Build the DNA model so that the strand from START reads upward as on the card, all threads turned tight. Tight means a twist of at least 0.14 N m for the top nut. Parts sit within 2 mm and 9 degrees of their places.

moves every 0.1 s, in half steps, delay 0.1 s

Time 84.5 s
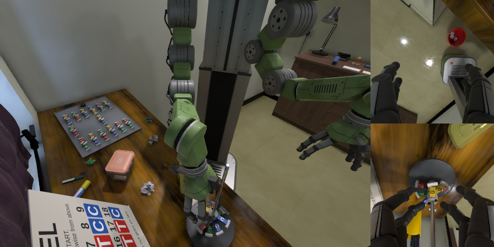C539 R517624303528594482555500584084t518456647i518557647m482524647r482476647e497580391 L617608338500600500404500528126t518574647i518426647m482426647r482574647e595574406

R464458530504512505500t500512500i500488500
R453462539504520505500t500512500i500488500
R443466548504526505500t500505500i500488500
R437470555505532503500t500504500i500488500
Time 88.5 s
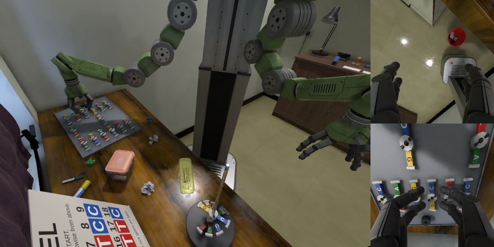C539 R364635439497600504428500431030t518477647i518523647m482522646r482478646e442585442 L617608338500600500404500528126t518574647i518426647m482426647r482574647e595574406

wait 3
R504496500
R505496499
hold
hold
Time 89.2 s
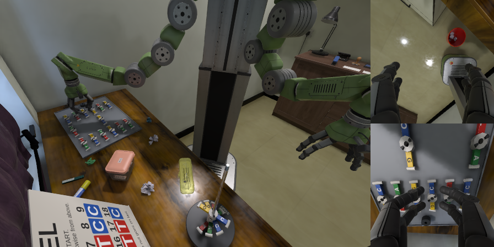C539 R364635438496600504428500431030t518477647i518523647m482522646r482478646e442586442 L617608338500600500404500528126t518574647i518426647m482426647r482574647e595574406

hold
R502506504
R502516504
R503524502
R503528502
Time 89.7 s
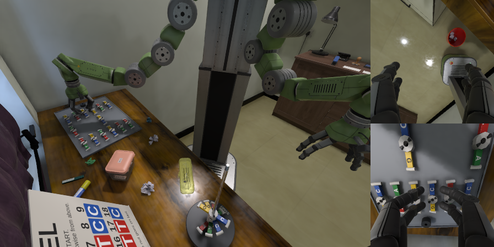C539 R364637439497600504428500431030t518477647i518523647m482522646r482478646e443586442 L617608338500600500404500528126t518574647i518426647m482426647r482574647e595574406

R503524502
R502516501
hold
hold
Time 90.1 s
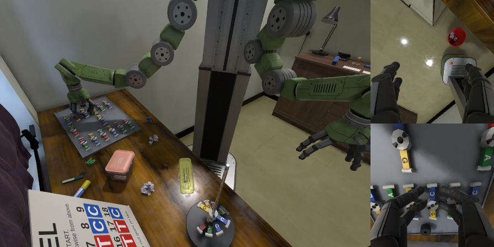C539 R365642439497600504428500431030t518477647i518523647m482522646r482478646e443587442 L617608338500600500404500528126t518574647i518426647m482426647r482574647e595574406

hold
R502500501t500505500i500496500m500495500r500504500
R501500503
R501500503500498500500t500505500i500496500m500495500r500505500
Rt500505500i500496500m500495500r500505500
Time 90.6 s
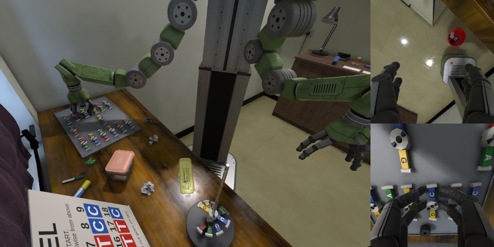C539 R364642439496600504428500431024t518481647i518521646m482520647r482480646e443587442 L617608338500600500404500528126t518574647i518426647m482426647r482574647e595574406

Rt500505500i500496500m500501500r500499500
Rt500505500i500496500m500501500r500499500
Rt500505500i500496500
Rt500500499i500496500
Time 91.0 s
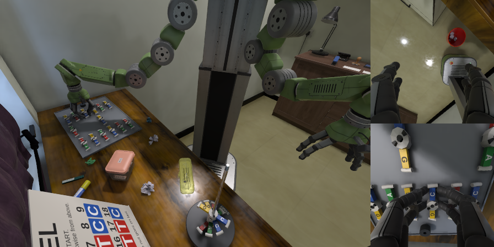C539 R364642439496600504428500430015t518486647i518517646m482520647r482480647e443587442 L617608338500600500404500528126t518574647i518426647m482426647r482574647e595574406

Rt500508496i500488495m500486495r500514495
Rt500517492i500476488m500472488r500528488
R503494502t500524487i500468481m500464480r500536480
R503486502t500520490i500473485m500468484r500532484
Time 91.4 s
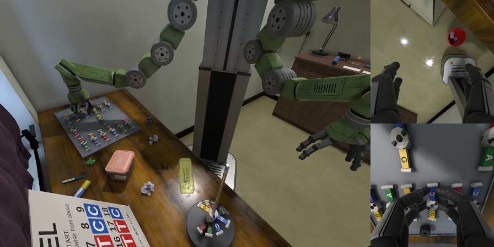C539 R364642439497600504428500430007t518489645i518512645m482517646r482482646e443587442 L617608338500600500404500528126t518574647i518426647m482426647r482574647e595574406

R502474501t500514493i500479490m500475489r500525489
R503466499499498502500m500475488
R512462488499492502500
R523462474502486501500
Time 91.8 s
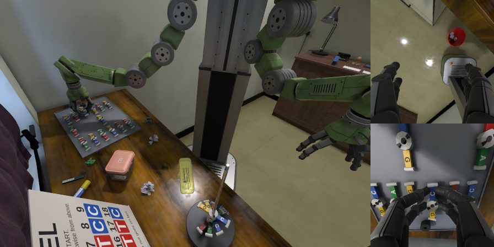C539 R364638439496600504429500430006t518490645i518512645m482517646r482483646e443587442 L617608338500600500404500528126t518574647i518426647m482426647r482574647e595574406

R533460457502478501500t500516492i500477488m500473487r500526487
R541462443502472501500t500518490i500474486m500469484r500530485
R550462432503466502500t500520489i500471484m500466482r500533483
R557460424502460504500t500521488i500470482m500465480r500534481
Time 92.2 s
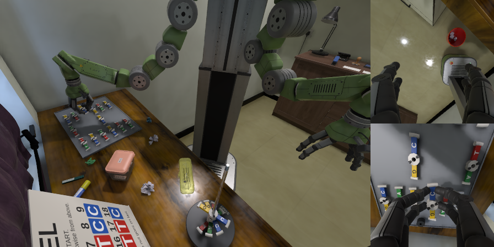C539 R371630430494600504440499420006t518490645i518512645m482517646r482483646e448588439 L617608338500600500404500528126t518574647i518426647m482426647r482574647e595574406

R564458417502452504500
R568458410502448504500
R571456405502444504500
R573452402501440503500
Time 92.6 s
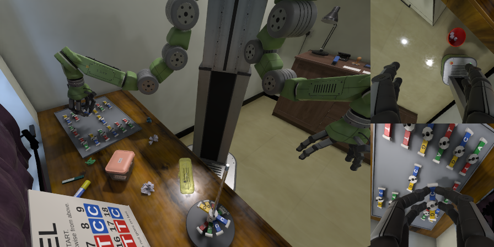C539 R383622413489599503469500405005t518490645i518512645m482517646r482483646e458590433 L617608338500600500404500528126t518574647i518426647m482426647r482574647e595574406

R576450401501436503500
R577450399500432504500
R578448400498428503500
R577446402498426503500
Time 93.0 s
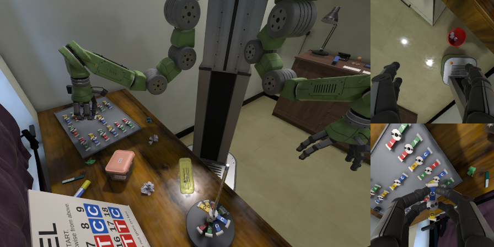C539 R399611392484599498515500401005t518490645i518512645m482517646r482483646e466587428 L617608338500600500404500528126t518574647i518426647m482426647r482574647e595574406

R579446403496424502500
R579446403496424502500
R581446404496422502500
R580446406496420502500
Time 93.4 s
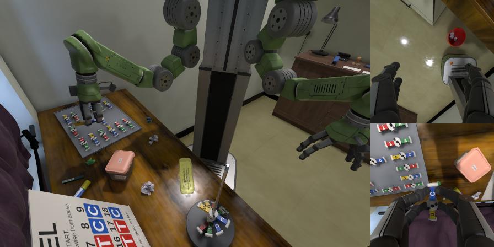C539 R414602373485598489559500419005t518490645i518512645m482517646r482483646e472580423 L617608338500600500404500528126t518574647i518426647m482426647r482574647e595574406

R582444407496420500500
R585444409496420500500
R586446411496420500500
R587446412496420500500
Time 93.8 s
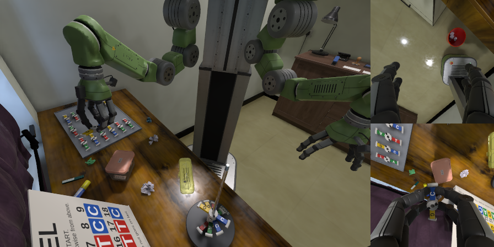C539 R433589350493598480596501471005t518490645i518512645m482517646r482483646e475570416 L617608338500600500404500528126t518574647i518426647m482426647r482574647e595574406

R591446415497422498500
R594446417498422499500
R595448419500424500500
R598448421500426500500
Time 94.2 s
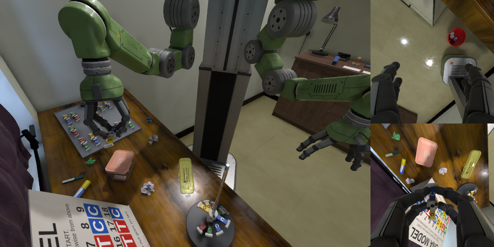C539 R450579334505598479598500521005t518490645i518512645m482517646r482483646e477557405 L617608338500600500404500528126t518574647i518426647m482426647r482574647e595574406

R603450426500428500500
R605452430501432503500
R605458434501436503500
R603464441501438505500
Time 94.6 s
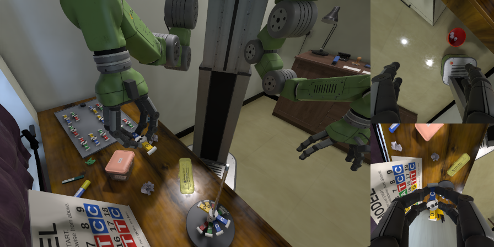C539 R475568316514598487568500573005t518490645i518512645m482517646r482483646e482541391 L617608338500600500404500528126t518574647i518426647m482426647r482574647e595574406

R601472448501442505500
R597480455500446507500
R589490467500450507500
R583498478499456509500e548484466
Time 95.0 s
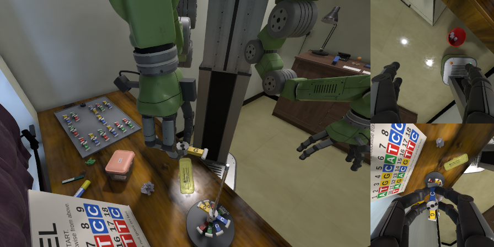C539 R496563305514599496531499595005t518490645i518512645m482517646r482483646e492529379 L617608338500600500404500528126t518574647i518426647m482426647r482574647e594574406

R572504485499462509500e546496474
R562508490498468508500
R550508495499476506500t500518491i500473486m500468483r500531484
R536510498499482506500t500513494i500480491m500474488r500525489
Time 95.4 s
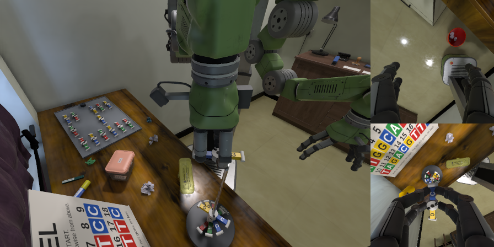C539 R512563301508600500503500600005t518490645i518512645m482517646r482483646e501526374 L618609338500600500404500528126t518574647i518426647m482426647r482574647e594574406

R518508501498490503500r500525488
R504508505i500480490
hold
R498500503
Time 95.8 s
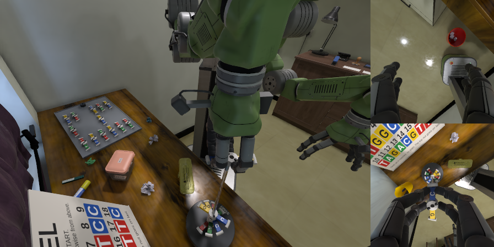C539 R517565300505600500494500600006t518490645i518512645m482517646r482483646e505527373 L618609338500600500404500528126t518574647i518426647m482426647r482574647e594574406

hold
hold
hold
hold
R497498505
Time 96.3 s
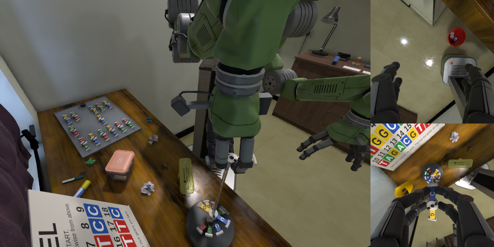C539 R517566300505600500494500600006t518490645i518512645m482517646r482483646e505527373 L618609338500600500404500528126t518574647i518426647m482426647r482574647e595574406

R494498506
hold
hold
hold
R500504504
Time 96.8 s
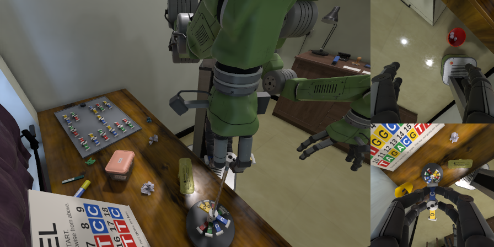C539 R517566300505600500494500600006t518490645i518512645m482517646r482483646e505527374 L617608338500600500404500528126t518574647i518426647m482426647r482574647e595574406

R500508504500502500500
R498510503
R499510502
R498514503
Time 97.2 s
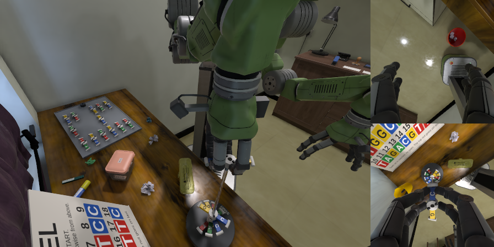C539 R517568301505600500495500600006t518490645i518512645m482517646r482483646e505528374 L617608338500600500404500528126t518574647i518426647m482426647r482574647e595574406

R498516503
Rt500515493i500478490m500472487r500527487
Rt500514494i500480491m500474488r500526488
hold
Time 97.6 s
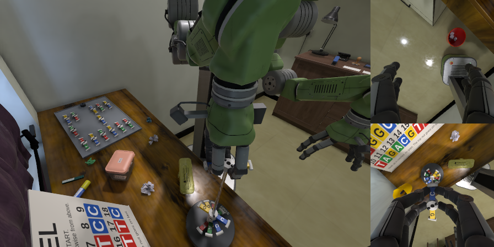C539 R517570300505600500495500600006t518490645i518512645m482517646r482483646e505531374 L617609338500600500404500528126t518574647i518426647m482426647r482574647e595574406

Ri500480490
R498500503t500496500i500500499
Rt500484501i500508500m500481492r500519492
Rt500477504i500514504
Rt500477503i500514503
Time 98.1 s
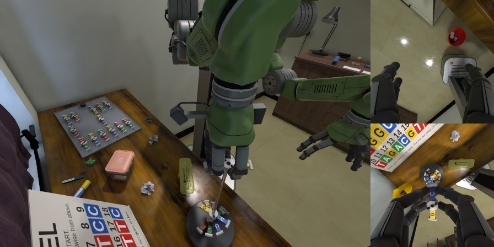C539 R517570300505600500495500600013t518484646i518514645m482517646r482482646e505531374 L617608338500600500404500528126t518574647i518426647m482426647r482574647e595574406

Rt500477501i500515503
Rt500480499i500515502
Rt500484498i500515501m500485494r500515494
Ri500515500
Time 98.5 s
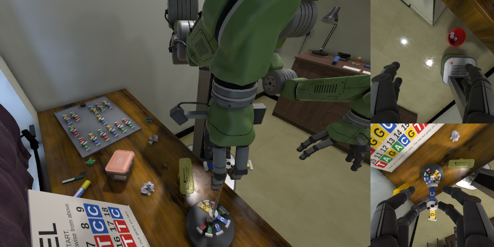C539 R517570300505600500495500600062t518454649i518532649m482517646r482482646e505531374 L617609338500600500404500528126t518574647i518426647m482426647r482574647e595574406

Ri500515499
hold
hold
hold
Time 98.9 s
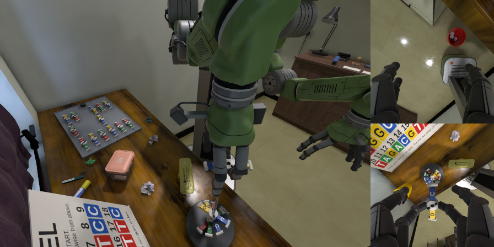C539 R517570300505600500495500600088t518445647i518550649m482518646r482482646e505531374 L617609338500600500404500528126t518574647i518426647m482426647r482574647e595574406

R500508504499500497500
R498520503500500496500
R496538502501500487500
R496556502501500479500
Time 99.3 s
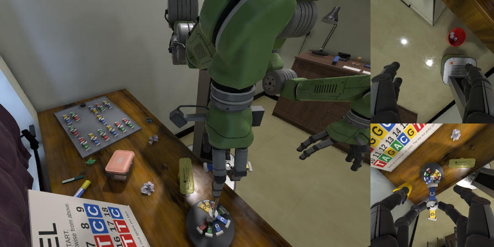C539 R517572300506600500495500600090t518445647i518552649m482518646r482482646e504533374 L617608338500600500404500528126t518574647i518426647m482426647r482574647e595574406

R495576504500500472500
R495590504501500468500
R493598503501500463500
R495600504500500465500
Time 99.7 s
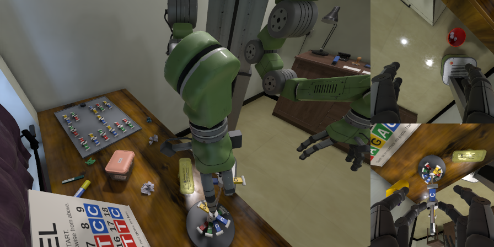C539 R517588300525597502495500600090t518445647i518552649m482518646r482482646e498547374 L617608338500600500404500528126t518574647i518426647m482426647r482574647e595574406

R498596503500500484500
R501590503498500503500
R501582503498500508500
R500574504
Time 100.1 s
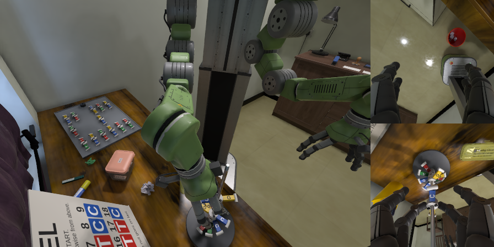C539 R517608300537593503494499600090t518445647i518552649m482517646r482482646e495560376 L617608338500600500404500528126t518574647i518426647m482426647r482574647e595574406

R501558503
R499546502
R499530502
R501516503
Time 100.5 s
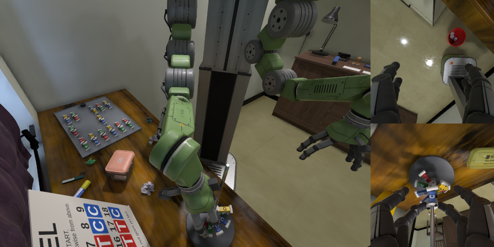C539 R517622300535594502495499600090t518445647i518552649m482517646r482482646e495565377 L617608338500600500404500528126t518574647i518426647m482426647r482574647e595574406

R500506504
hold
hold
hold
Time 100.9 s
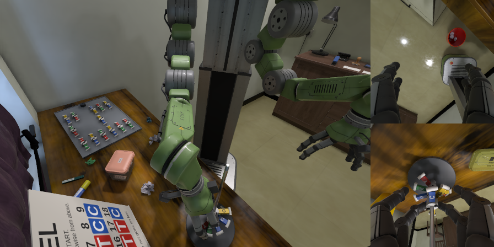C539 R517624301535594502495500600090t518445647i518552649m482517646r482482646e495565377 L617608338500600500404500528126t518574647i518426647m482426647r482574647e595574406

Rt500497500i500512498m500508500r500492500
Rm500507499r500493499
hold
Ri500504499m500507500r500493500
Rm500504501r500497501
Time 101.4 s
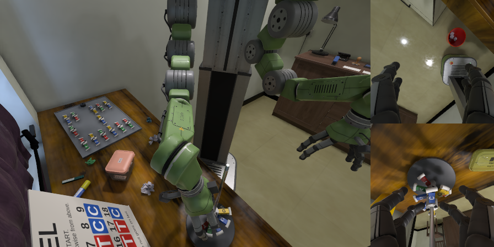C539 R517624301535594502495500600104t518443647i518563647m482523645r482475645e495566377 L617609338500600500404500528126t518574647i518426647m482426647r482574647e595574406

hold
Rm500500501r500501501
R499498502
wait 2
R498484503499500502500t500509499i500497500m500498500r500502500
R496470502500500504500t500514499i500492500m500497500r500503500
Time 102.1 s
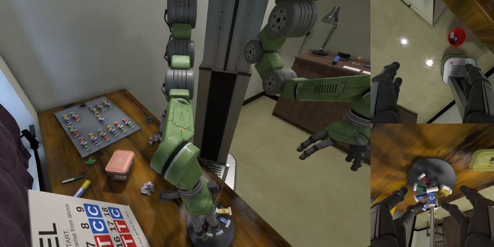C539 R517624300535594502495500600105t518443647i518564647m482526646r482474646e495565377 L617608338500600500404500528126t518574647i518426647m482426647r482574647e595574406

R490460501500500504500t500517500i500488500r500503500
R481456505500500504500t500513500i500488500
R467458515500504504500t500512500i500488500
R456464530500506504500t500512500i500488500
